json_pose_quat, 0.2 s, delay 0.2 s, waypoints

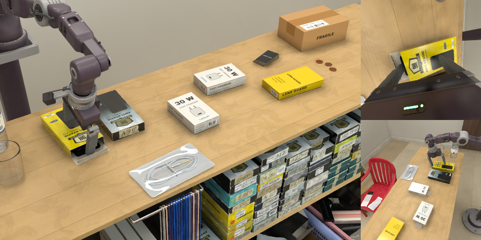R 589 23 36, -35 -2 -94, -94 -5 35, 110. Camera 1616 -320 867, -67 43 -60, 55 84 -1
{"arm": {"position": [0.589, 0.023, 0.036], "rotation": [0.128, 0.714, -0.677, -0.122], "gripper": 0.110}}

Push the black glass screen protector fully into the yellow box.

{"arm": {"position": [0.577, 0.022, 0.039], "rotation": [0.140, 0.712, -0.675, -0.135]}}
